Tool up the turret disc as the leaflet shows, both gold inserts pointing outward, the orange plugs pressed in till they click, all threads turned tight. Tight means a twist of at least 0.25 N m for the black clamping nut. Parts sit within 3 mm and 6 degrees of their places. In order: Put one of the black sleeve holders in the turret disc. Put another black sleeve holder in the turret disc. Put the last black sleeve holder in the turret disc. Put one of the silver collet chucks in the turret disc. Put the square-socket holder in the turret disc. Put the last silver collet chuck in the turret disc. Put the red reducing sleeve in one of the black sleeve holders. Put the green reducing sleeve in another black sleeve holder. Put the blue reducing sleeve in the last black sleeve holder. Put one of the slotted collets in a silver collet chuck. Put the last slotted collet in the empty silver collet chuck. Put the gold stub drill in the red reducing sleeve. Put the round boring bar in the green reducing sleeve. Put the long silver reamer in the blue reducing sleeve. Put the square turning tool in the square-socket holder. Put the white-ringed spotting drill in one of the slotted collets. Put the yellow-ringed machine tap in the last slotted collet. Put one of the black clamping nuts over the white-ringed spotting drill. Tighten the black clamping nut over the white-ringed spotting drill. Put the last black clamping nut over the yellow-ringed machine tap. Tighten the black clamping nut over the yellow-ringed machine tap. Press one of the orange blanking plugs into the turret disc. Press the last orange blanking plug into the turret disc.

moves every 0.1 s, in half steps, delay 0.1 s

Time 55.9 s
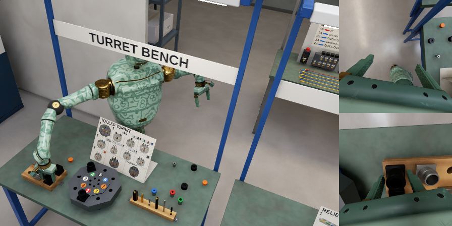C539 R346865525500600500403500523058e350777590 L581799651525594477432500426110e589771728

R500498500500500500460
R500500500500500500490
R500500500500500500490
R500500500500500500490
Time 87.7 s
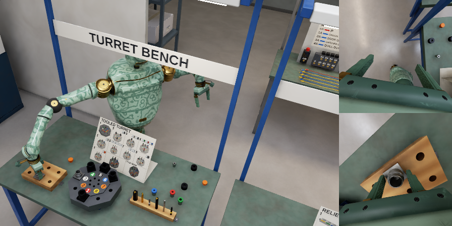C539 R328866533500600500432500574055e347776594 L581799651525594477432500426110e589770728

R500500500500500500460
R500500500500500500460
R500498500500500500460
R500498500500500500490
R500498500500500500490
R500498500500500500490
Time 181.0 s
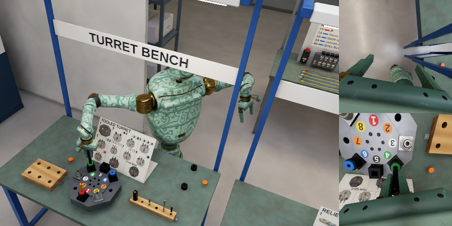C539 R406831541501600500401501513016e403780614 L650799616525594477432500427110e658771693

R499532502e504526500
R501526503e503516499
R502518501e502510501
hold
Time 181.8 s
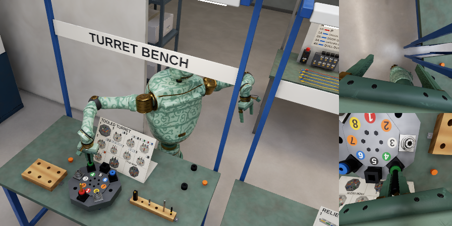C539 R406837541501600500401501513029e404784614 L650799616525594477432500427110e658771693

R500498500
hold
hold
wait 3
R500470500
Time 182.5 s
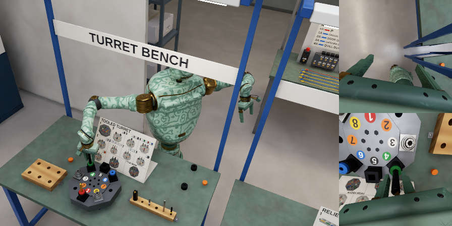C539 R406836541501600500401501513030e404784614 L650799616525594477432500427110e658771693

R500438500
R503412499e495450497
R512406495e496452491
R542430479500498500500e496458473
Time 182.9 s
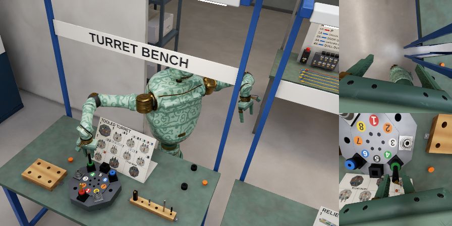C539 R406823541501600500401501513030e403774613 L650799616525594477432500427110e658770693

R575464460e496466451
R596492450500496500500e498482434
R601508449e500488430
R599516452500498500500e505496421
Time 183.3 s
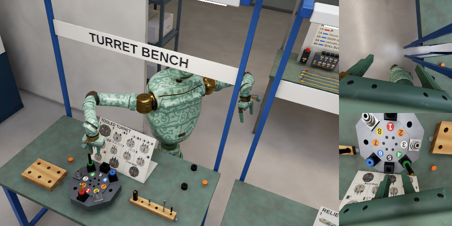C539 R422817533501600500401501511030e402769601 L650799616525594477432500427110e658771693

R599516452500498500500e508496419
R597516451498496499500e516498413
R600518451e522502410
R600516451e529504405
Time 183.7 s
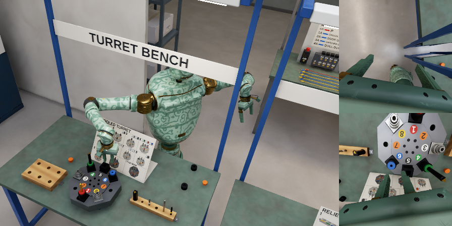C539 R442820523500600500400500509030e405769583 L650799616525594477432500427110e658771693

R598516450500498500500e534510405
R598516450498496499500
R597518451498496499500
R599518452
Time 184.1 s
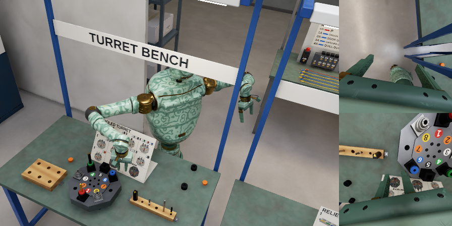C539 R463824513500600500400500507030e414771563 L650799616525594477432500427110e658771693

R600516451498498499500
R598516450498496499500
R597518451
R597518451500498500500
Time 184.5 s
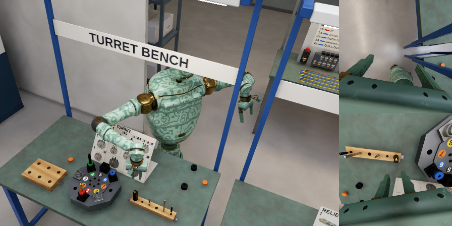C539 R483827503500600501400500505030e428774546 L650799616525594477432500427110e658771693

R597516451500498500500
R598518450498496499500
R596520450
R588526456497498501500
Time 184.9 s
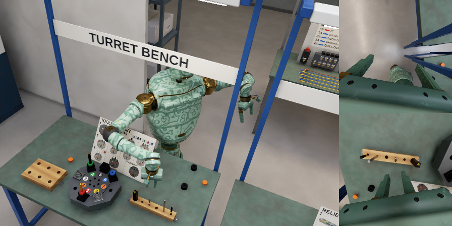C539 R504831493500600501400500503030e447778533 L650799616525594477432500427110e658771693

R576532463497498501500
R551538472
R526538484498498499500
R508524493
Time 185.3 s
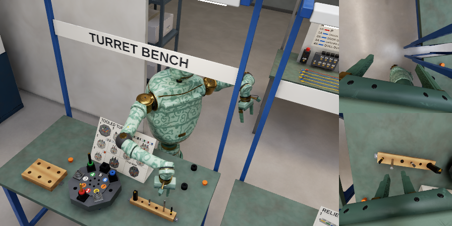C539 R518838486499600501400499503030e460782529 L650799616525594477432500427110e658771693

R499510497
Re496492500
hold
hold
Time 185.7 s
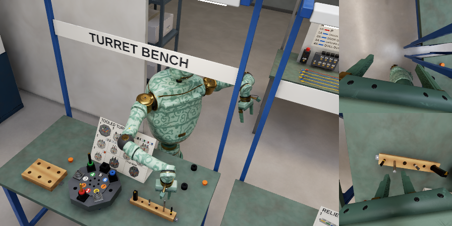C539 R519841485500600500400500502030e460781529 L650799616525594477432500427110e658771693

R501516498
R503536495498500499500
R503552495499500497500
R501560498
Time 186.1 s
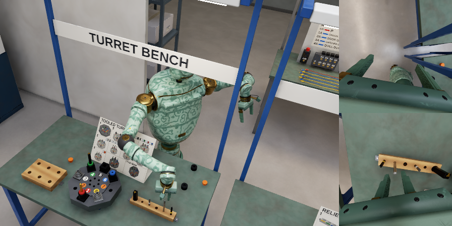C539 R519846485500600500400500502030e462785529 L650799616525594477432500427110e658771693

R499560502
R499554502
R500542500
R500532500
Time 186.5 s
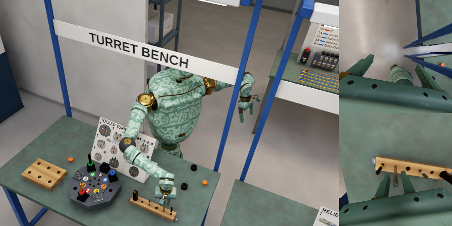C539 R519858485501600500400501502030e463790530 L650799616525594477432500427110e658771693

R500516500
R499504502
hold
hold
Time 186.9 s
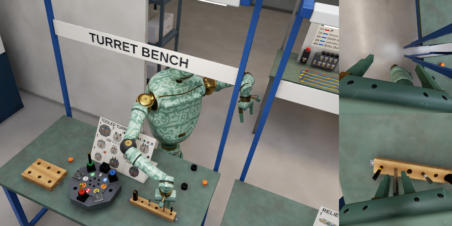C539 R519861485501600500400501502030e463791530 L650799616525594477432500427110e658771693

R500500500500500500470
hold
hold
hold
